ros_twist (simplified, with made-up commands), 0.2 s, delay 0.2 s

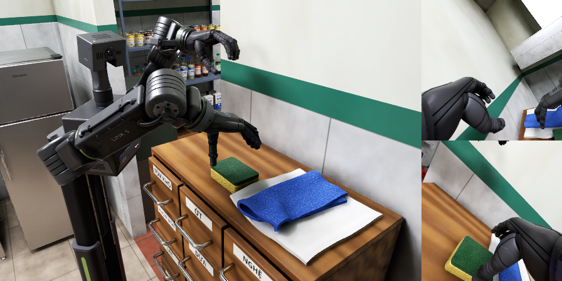R 561 -396 74, 19 15 -97, 76 61 24, 80, tips 13 -7 104, 17 86 105, 3 85 105, -11 86 102, -23 85 87. L 518 -249 225, 57 -46 -68, -72 13 -68, 40, tips 13 -13 104, 18 -65 105, 3 -66 106, -11 -66 102, -24 -67 92. Camera 636 -974 382, -18 88 -44, 98 19 -2

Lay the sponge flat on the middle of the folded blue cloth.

right_twist: {linear: {x: -0.001, y: 0.007, z: -0.093}, angular: {x: 0.00, y: 0.00, z: 0.00}}
right_gripper: {position: 0.079}
right_thumb: {thumb_x: 0.000, thumb_y: 0.005, thumb_z: -0.001}
right_index: {index_x: 0.000, index_y: 0.000, index_z: 0.000}
right_middle: {middle_x: 0.000, middle_y: 0.000, middle_z: 0.000}
right_ring: {ring_x: 0.000, ring_y: 0.000, ring_z: 0.000}
right_little: {little_x: 0.000, little_y: 0.000, little_z: 0.000}
left_twist: {linear: {x: 0.000, y: 0.000, z: 0.000}, angular: {x: 0.00, y: 0.00, z: 0.00}}
left_gripper: {position: 0.040}
left_thumb: {thumb_x: 0.000, thumb_y: 0.000, thumb_z: 0.000}
left_index: {index_x: 0.000, index_y: 0.000, index_z: 0.000}
left_middle: {middle_x: 0.000, middle_y: 0.000, middle_z: 0.000}
left_ring: {ring_x: 0.000, ring_y: 0.000, ring_z: 0.000}
left_little: {little_x: 0.000, little_y: 0.000, little_z: 0.000}
